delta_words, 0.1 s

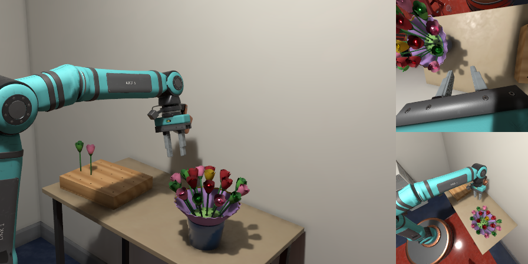R -41 508 1284, 18 95 -27, -87 28 40, 39. Base. Camera 735, 2 32 95, 100 -6 0

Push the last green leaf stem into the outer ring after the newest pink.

R left 71 down 6 away 38 tipaway 7 cw 4 tipright 1 B500500500
